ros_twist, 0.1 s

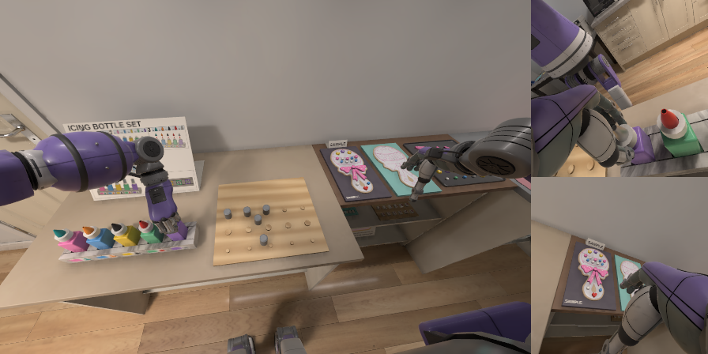R 332 -450 1062, 0 0 -100, 88 -48 0, 96, tips 15 -12 123, 21 106 124, 4 106 125, -13 107 122. L 375 230 937, 0 -1 -100, 97 25 -1, 29, tips 17 -22 125, 23 -67 126, 6 -63 125, -10 -43 56. Base. Camera 85 -12 1429, 65 -10 -75, -15 -99 0

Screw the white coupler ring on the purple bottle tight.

right_twist: {linear: {x: 0.000, y: 0.000, z: 0.000}, angular: {x: 0.00, y: 0.00, z: 0.00}}
right_gripper: {position: 0.096}
right_thumb: {thumb_x: 0.000, thumb_y: 0.000, thumb_z: 0.000}
right_index: {index_x: 0.000, index_y: 0.000, index_z: 0.000}
right_middle: {middle_x: 0.000, middle_y: 0.000, middle_z: 0.000}
right_ring: {ring_x: 0.000, ring_y: 0.000, ring_z: 0.000}
left_twist: {linear: {x: -0.003, y: -0.017, z: 0.099}, angular: {x: 0.00, y: 0.00, z: 0.16}}
left_gripper: {position: 0.033}
left_thumb: {thumb_x: -0.001, thumb_y: 0.024, thumb_z: 0.000}
left_index: {index_x: 0.001, index_y: -0.034, index_z: 0.000}
left_middle: {middle_x: 0.000, middle_y: -0.032, middle_z: -0.001}
left_ring: {ring_x: 0.000, ring_y: 0.000, ring_z: 0.000}
cmd_vel: {linear: {x: 0.000, y: 0.000}, angular: {z: 0.00}}
